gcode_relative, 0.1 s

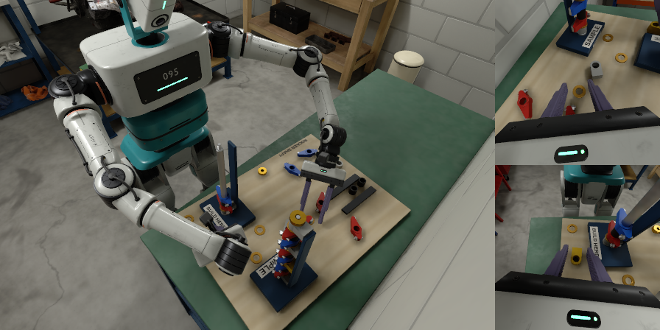R 460 -139 63, -66 12 -74, 18 98 0, 46. L 613 147 41, 33 -58 -74, -87 -50 0, 51. Base. Camera 832 -311 835, -49 43 -76, 66 76 1

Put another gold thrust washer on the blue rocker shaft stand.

T2 G91 G1 X-0.7 Y0.1 Z-2.1 A0.0 B0.0 C0.3 S51.0
